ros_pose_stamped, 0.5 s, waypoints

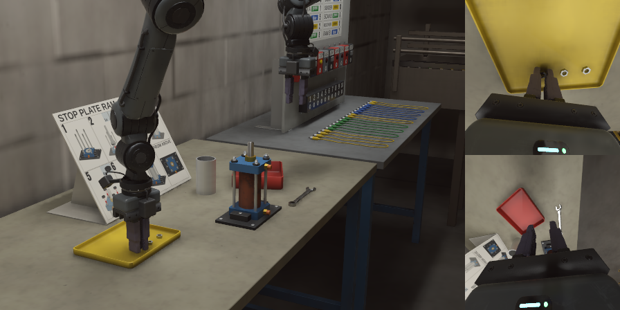R 304 -312 255, 0 0 -100, -100 1 0, 30. L 424 318 18, 0 0 -100, -28 -96 0, 12. Base. Camera -311 1336 564, 43 -86 -26, -89 -45 1
right_pose: {position: {x: 0.3036, y: -0.3117, z: 0.2550}, orientation: {x: -0.704, y: 0.710, z: 0.002, w: 0.001}}
right_gripper: {position: 0.0300}
left_pose: {position: {x: 0.4236, y: 0.3178, z: 0.0181}, orientation: {x: 0.990, y: -0.143, z: -0.002, w: 0.001}}
left_gripper: {position: 0.0122}
base: {forward: 0.0000, left: 0.0000, turn_left: 0.000}

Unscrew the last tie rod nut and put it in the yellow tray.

right_pose: {position: {x: 0.3037, y: -0.3116, z: 0.2550}, orientation: {x: -0.704, y: 0.710, z: 0.002, w: 0.001}}
left_pose: {position: {x: 0.4240, y: 0.3177, z: 0.0321}, orientation: {x: 0.990, y: -0.141, z: -0.001, w: 0.001}}
left_gripper: {position: 0.0272}
base: {forward: 0.0000, left: -0.0001, turn_left: 0.000}
